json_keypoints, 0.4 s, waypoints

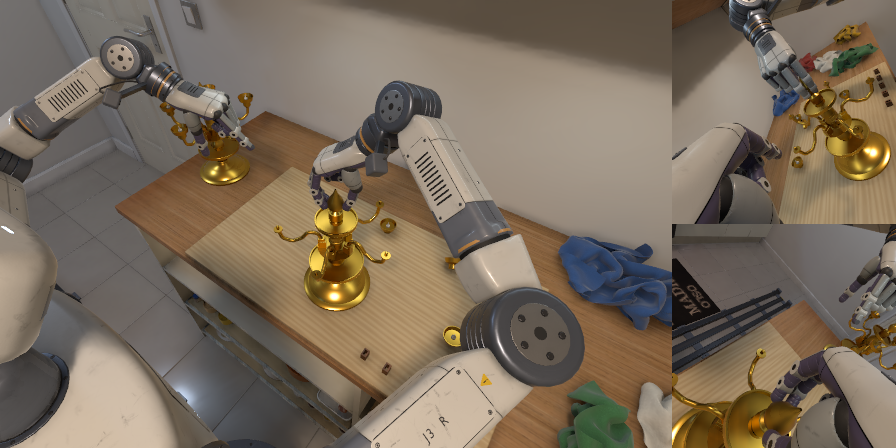R 518 0 1134, 0 -1 -100, -30 95 0, 25, tips 15 27 124, 24 66 125, 6 68 125, -10 41 62, -21 40 56. L 494 252 1165, 12 -26 -96, -38 88 -28, 64, tips 15 8 124, 15 -99 126, 6 -43 74, -10 -40 66, -22 -39 59. Base. Camera 132 -288 1603, 54 40 -74, 59 -81 -1
{"right": {"points": [518.9, 0.2, 1254.3, 525.1, -21.9, 1134.4, 511.5, 20.9, 1134.3], "thumb": [15.5, 27.1, 123.9], "index": [24.2, 66.4, 124.9], "middle": [5.6, 67.6, 125.0], "ring": [-10.1, 40.5, 62.4], "little": [-21.0, 40.1, 56.0]}, "left": {"points": [479.8, 282.7, 1280.3, 477.5, 288.9, 1153.3, 509.7, 214.9, 1177.0], "thumb": [14.9, 7.9, 124.3], "index": [15.2, -99.2, 125.8], "middle": [6.3, -43.3, 74.3], "ring": [-10.1, -40.3, 65.8], "little": [-21.7, -38.7, 59.2]}, "base": [0.0, 0.0, 0.000]}

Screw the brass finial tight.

{"right": {"points": [518.3, -0.2, 1255.2, 510.0, -13.0, 1135.2, 526.1, 12.5, 1135.2], "thumb": [16.4, 46.3, 118.2], "index": [22.8, 57.4, 122.9], "middle": [5.4, 57.8, 121.1], "ring": [-10.0, 41.4, 57.7], "little": [-21.0, 40.0, 52.7]}, "left": {"points": [479.7, 281.9, 1280.7, 477.3, 288.3, 1153.9, 509.7, 215.1, 1176.9], "thumb": [15.0, 8.0, 124.5], "index": [15.1, -101.0, 125.1], "middle": [6.3, -43.3, 74.4], "ring": [-10.2, -40.2, 65.8], "little": [-21.3, -38.8, 59.1]}, "base": [0.0, 0.1, 0.000]}
